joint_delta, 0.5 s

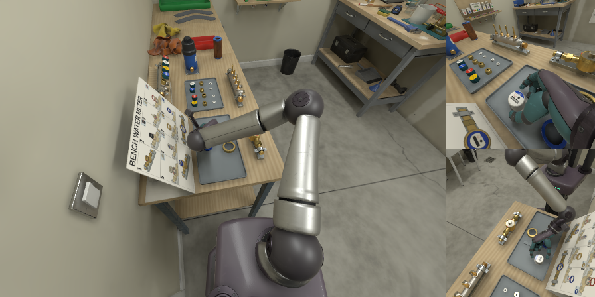R joints 8 69 64 106 51 -80 -3, 582 265 45, 55 42 -72, 60 -80 0, 37, tips 15 11 124, 15 82 125, 6 44 74, -10 40 66, -22 39 59. Torso joints 674. Camera 15 157 688, 57 2 -82, 4 -100 0

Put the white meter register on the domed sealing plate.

R490513488484489506503488t500507500i500490500m500500500r500500500l500500499
